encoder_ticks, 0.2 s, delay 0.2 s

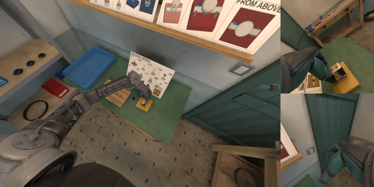R joints 113 61 -84 121 -115 98 -55, 539 -258 612, 49 29 -82, 50 -87 0, 96, tips 15 -12 123, 21 106 124, 4 106 125, -13 107 122. L joints 30 35 -40 90 76 -74 -62, 492 150 147, 0 1 -100, 0 100 1, 6, tips 16 -32 124, 16 -62 125, 7 -45 63, -10 -43 56. Torso joints 523. Base. Head 31 64. Camera 213 32 846, 38 22 -90, 51 -86 0
3336,2741,1096,3421,735,3166,1417,96,15,-12,123,21,106,124,4,106,125,-13,107,122,2385,2450,1588,3069,2917,1204,1346,6,16,-32,124,16,-62,125,7,-45,63,-10,-43,56,523,0,0,2048,2395,2775

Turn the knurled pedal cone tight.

3336,2740,1096,3420,734,3166,1417,96,15,-12,123,21,106,124,4,106,125,-13,107,122,2200,2445,1687,3272,2500,1341,1992,5,16,-33,124,16,-62,125,7,-45,63,-10,-43,56,523,0,0,2048,2395,2775
